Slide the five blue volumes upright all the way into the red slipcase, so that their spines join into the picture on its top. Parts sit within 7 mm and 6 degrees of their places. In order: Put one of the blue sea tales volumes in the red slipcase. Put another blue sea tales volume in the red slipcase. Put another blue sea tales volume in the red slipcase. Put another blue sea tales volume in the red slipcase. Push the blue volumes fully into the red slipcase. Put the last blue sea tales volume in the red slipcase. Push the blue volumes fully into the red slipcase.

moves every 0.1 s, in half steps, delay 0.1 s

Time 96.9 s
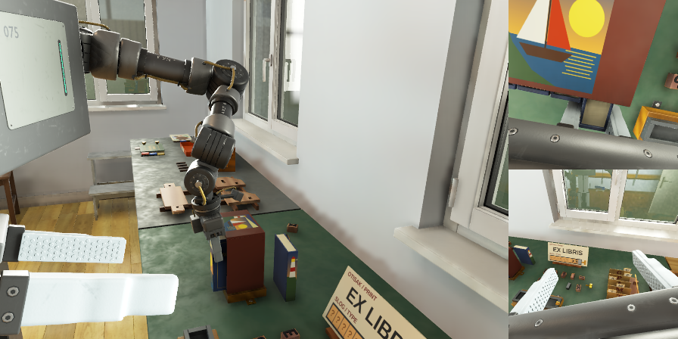C517 R481537306583530547554476419110e374552269 L478623456515599505533500406027e481519501

L500500500500500500511
hold
hold
hold
L497500499
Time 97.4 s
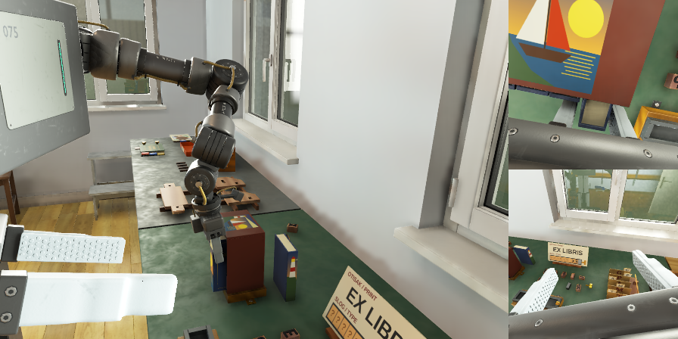C517 R481537306583530547554476419110e374552269 L478623456515599505533500406038e481519501

L487502494503500493500
L475504490506500487500
L466506489509500480500
L466506491508500476500
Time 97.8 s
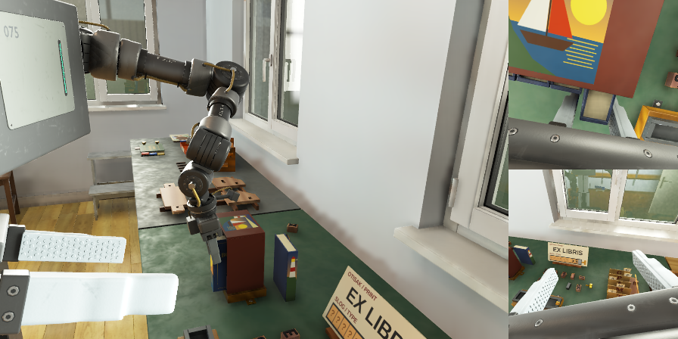C517 R481537306583530547554476419110e374552269 L475624455521598508533500406038e482522494

L473506506509500473500
L479506519510500475500e504522414
L490504528507500478500e501510421
L501502528507500481500e501506440
